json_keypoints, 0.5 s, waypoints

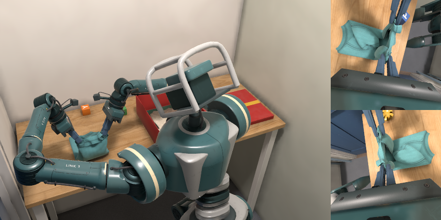R 417 113 135, 1 53 -85, 95 -27 -16, 5. L 449 218 136, -25 -36 -90, -95 27 16, 8. Base. Camera -490 607 1033, 58 -54 -61, -67 -74 2
{"right": {"points": [416.2, 48.7, 236.8, 405.1, 115.9, 137.2, 428.8, 109.3, 133.2]}, "left": {"points": [479.7, 260.7, 243.9, 435.8, 221.5, 138.4, 462.5, 213.8, 133.9]}, "base": [0.0, 0.0, 0.000]}

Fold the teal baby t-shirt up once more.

{"right": {"points": [460.1, 36.0, 226.0, 446.8, 104.3, 127.3, 471.7, 97.1, 122.5]}, "left": {"points": [524.7, 248.2, 232.1, 479.3, 209.4, 127.2, 504.6, 202.1, 122.4]}, "base": [-0.1, -0.1, 0.000]}
